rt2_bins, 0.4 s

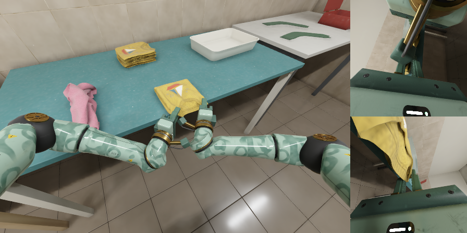R 659 -124 12, 99 -15 0, 0 0 100, 15. L 601 -9 15, 92 -38 0, 0 0 -100, 15. Base. Head 0 49. Camera 225 0 418, 66 0 -75, 0 -100 0

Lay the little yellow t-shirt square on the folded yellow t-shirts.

0 128 128 126 128 128 128 232 128 128 127 128 128 128 232 128 128 128 128 128
